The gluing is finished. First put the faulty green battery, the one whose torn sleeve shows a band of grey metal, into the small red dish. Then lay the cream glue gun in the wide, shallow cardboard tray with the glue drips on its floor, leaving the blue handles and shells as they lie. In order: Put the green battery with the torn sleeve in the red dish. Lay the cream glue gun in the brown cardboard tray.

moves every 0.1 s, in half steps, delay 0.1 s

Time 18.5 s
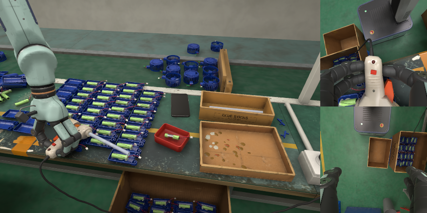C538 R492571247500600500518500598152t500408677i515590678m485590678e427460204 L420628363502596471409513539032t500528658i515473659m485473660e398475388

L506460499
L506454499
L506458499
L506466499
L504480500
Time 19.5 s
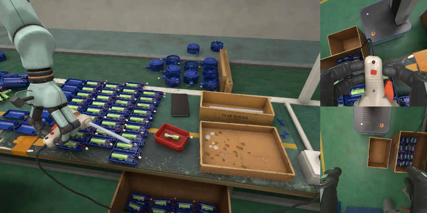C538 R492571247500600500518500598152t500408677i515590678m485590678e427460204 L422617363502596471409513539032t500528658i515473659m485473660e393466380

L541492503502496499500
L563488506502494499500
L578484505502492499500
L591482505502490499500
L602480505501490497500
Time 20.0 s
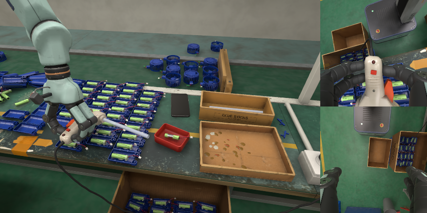C538 R492571247500600500518500598152t500408677i515590678m485590678e427460204 L438614364503596472407513533032t500528658i515473659m485473660e400466379

L610484503501490497500
L613488499501488497500
L612492498502488499500
L609494497502488499500e549528510
L607494496501488497500e548530508
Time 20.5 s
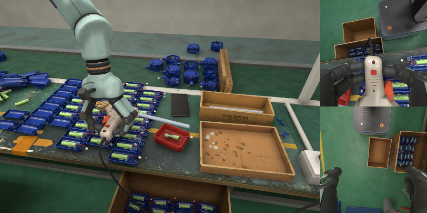C538 R492571247500600500518500598152t500408677i515590678m485590678e427460204 L468611364506596472404513523032t500528658i515473659m485473660e413472381

L606496494501488497500
L606498494503488496500
L604502495503488496500
L603502493502488499500
L606500490502488499500
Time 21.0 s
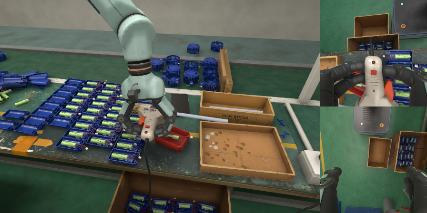C538 R492571247500600500518500598152t500408677i515590678m485590678e427460204 L495612363510596473402514513032t500528658i515473659m485473660e428480381

L609498488501488497500t500482491i500515495m500517492
L608498490501486497500
L608500490501486497500
L610502490503488496500
L611502487503488496500e562550477
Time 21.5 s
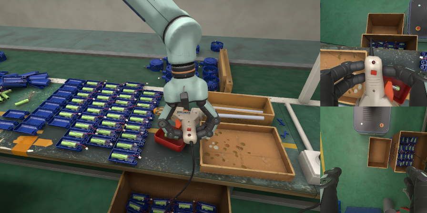C538 R492571247500600500518500598152t500408677i515590678m485590678e427460204 L525612360513596474401514501032t500528658i515473659m485473660e445491376

L609498483501488497500
L604500486501488497500
L599502488501490497500
L590508493501492497500
L582514496503494496500
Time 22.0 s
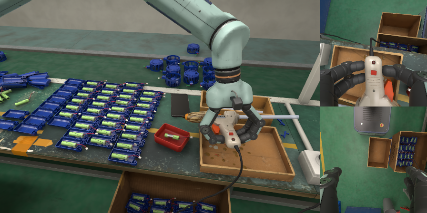C538 R492571247500600500518500598152t500408677i515590678m485590678e427460204 L551614356516595474401515492032t500528658i515473659m485473660e461507368

L576518497503496496500
L569520496
L555520498
L541516498
L522508500504498498500
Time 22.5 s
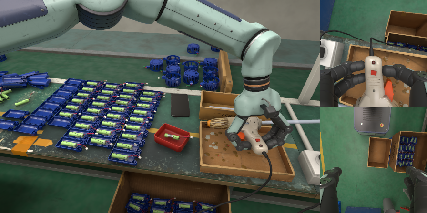C538 R492572247500600500518500598152t500408677i515590678m485590678e427460204 L568619356517595475402515490032t500528658i515473659m485473660e472525359

hold
hold
hold
hold
hold
L503512501504500500500
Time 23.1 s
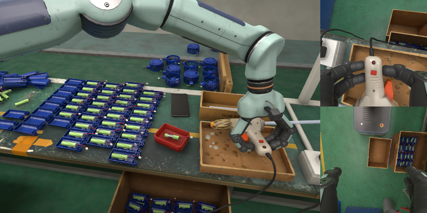C538 R492572247500600500518500598152t500408677i515590678m485590678e427460204 L569619356518595476402516490032t500528658i515473659m485473660e473525358

L503530501
L502538499505498502500
L503536501505498502500
L502526499
L500520500
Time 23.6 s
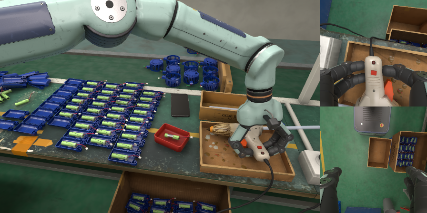C538 R492571247500600500518500598152t500408677i515590678m485590678e427460204 L569627356517596479402515490032t500528658i515473659m485473660e475532355

L500508500
hold
hold
L500498500
hold
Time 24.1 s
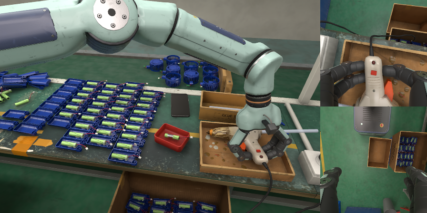C538 R492571247500600500518500598152t500408677i515590678m485590678e427460204 L569629356517596479402515489032t500528658i515473659m485473660e475532355

hold
Lt500483492i500513496m500516492
Lt500492497i500506499m500507497
Lt500501500i500501500m500501500
Li500499500m500499500
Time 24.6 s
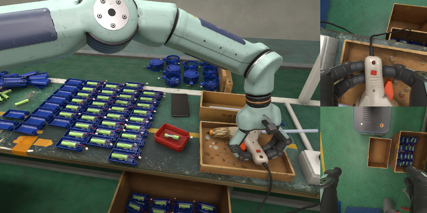C538 R492571247500600500518500598152t500408677i515590678m485590678e427460204 L569629356517596479402515490033t500529658i515473659m485473660e475533355

hold
L500500500t500500499m500499499
Lt500501499i500499499m500498499
Lt500505500i500494500m500494500
Lt500507503i500492503m500493502
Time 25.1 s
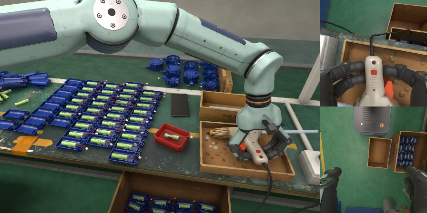C538 R492571247500600500518500598152t500408677i515590678m485590678e427460204 L569629356517596479402515490038t500532658i515471659m485470660e475532355

Li500494503m500495502
Lt500502501m500498501
hold
L498500501
hold
hold
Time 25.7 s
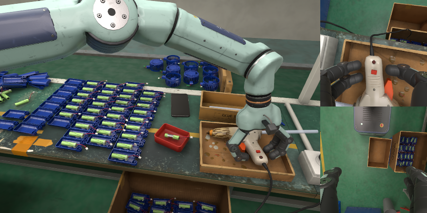C538 R492571247500600500518500598152t500408677i515590678m485590678e427460204 L569629356517596479402515490050t500537660i515464662m485465662e475532355

L499488503
L496472506t500500501m500499501
L494448512t500504507i500496506m500496506
L492426515t500506510i500497508m500494510
L488412517t500509513i500492513m500496511
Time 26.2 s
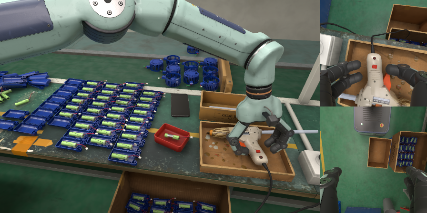C538 R492571247500600500518500598152t500408677i515590678m485590678e427460204 L568620358518596479402516490058t500541667i515461667m485460668e473524357

L484408518m500497508
L485422514m500496505
L486444509
L493470503
hold
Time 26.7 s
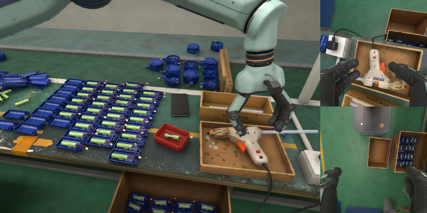C538 R492571247500600500518500598152t500408677i515590678m485590678e427460204 L565602361518596480402516489070t500548676i515455677m485454676e468512360

L500498500
hold
hold
hold
hold
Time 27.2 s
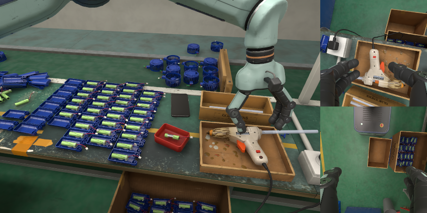C538 R492571247500600500518500598152t500408677i515590678m485590678e427460204 L565602361517596479402515490070t500547675i515455677m485454677e469512360

hold
hold
hold
hold
hold
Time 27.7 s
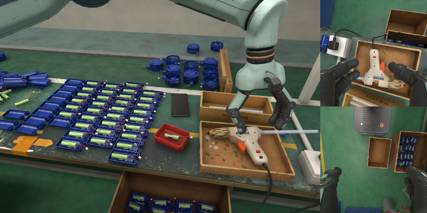C538 R492571247500600500518500598152t500408677i515590678m485590678e427460204 L565602361517596479402515490070t500547675i515455677m485454677e469512360

done
